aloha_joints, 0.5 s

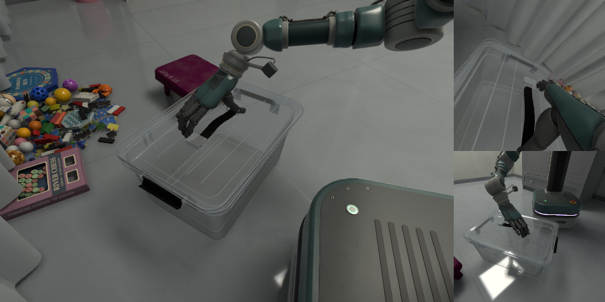R joints -3 46 -7 90 75 -57 -54, 438 -309 213, -1 0 -100, 67 75 -1, 96, tips 16 -37 106, 20 130 107, 4 131 108, -13 131 105, -31 125 83. Torso joints 210. Camera 275 211 666, 18 -68 -71, -97 -25 0
[-0.056, 0.807, -0.129, 1.566, 1.308, -0.990, -0.945, 1.00, 0.016, -0.037, 0.106, 0.020, 0.130, 0.107, 0.004, 0.131, 0.108, -0.013, 0.131, 0.105, -0.031, 0.125, 0.083, 0.210]

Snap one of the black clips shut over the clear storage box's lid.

[-0.030, 0.774, -0.163, 1.498, 1.294, -0.975, -0.994, 1.00, 0.014, -0.037, 0.106, 0.021, 0.130, 0.107, 0.004, 0.130, 0.109, -0.013, 0.131, 0.105, -0.031, 0.125, 0.083, 0.210]
